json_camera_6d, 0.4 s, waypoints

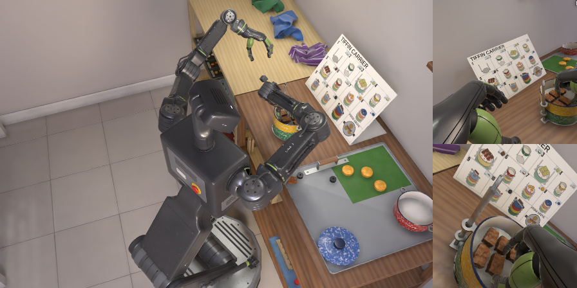R 308 -125 1793, 3 61 79, 97 -23 13, 25, tips 15 20 125, 15 75 126, 7 45 65, -10 42 57, -21 41 52. L 197 -392 1815, 22 86 45, -97 18 14, 60, tips 15 -9 125, 21 -85 125, 4 -84 125, -12 -85 122, -27 -87 109. Base. Camera 2286, -4 -60 -80
{"right": {"position": [0.308, -0.125, 1.793], "rotation": [-0.259, -0.760, 0.596, 0.965, -0.226, 0.132], "gripper": 0.025, "thumb": [0.015, 0.020, 0.125], "index": [0.015, 0.075, 0.126], "middle": [0.007, 0.045, 0.065], "ring": [-0.010, 0.042, 0.057], "little": [-0.021, 0.041, 0.052]}, "left": {"position": [0.197, -0.392, 1.815], "rotation": [-0.042, 0.471, -0.881, -0.974, 0.177, 0.140], "gripper": 0.060, "thumb": [0.015, -0.009, 0.125], "index": [0.021, -0.085, 0.125], "middle": [0.004, -0.084, 0.125], "ring": [-0.012, -0.085, 0.122], "little": [-0.027, -0.087, 0.109]}, "base": [0.000, 0.000, 0.000]}

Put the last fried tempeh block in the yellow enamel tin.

{"right": {"position": [0.308, -0.132, 1.783], "rotation": [-0.259, -0.760, 0.596, 0.965, -0.225, 0.132], "gripper": 0.027, "thumb": [0.015, 0.017, 0.125], "index": [0.015, 0.076, 0.126], "middle": [0.007, 0.044, 0.073], "ring": [-0.010, 0.041, 0.061], "little": [-0.021, 0.039, 0.056]}, "left": {"position": [0.197, -0.392, 1.815], "rotation": [-0.042, 0.471, -0.881, -0.974, 0.177, 0.140], "gripper": 0.060, "thumb": [0.015, -0.009, 0.124], "index": [0.021, -0.085, 0.125], "middle": [0.004, -0.085, 0.125], "ring": [-0.012, -0.086, 0.122], "little": [-0.027, -0.086, 0.109]}, "base": [0.000, 0.000, 0.000]}
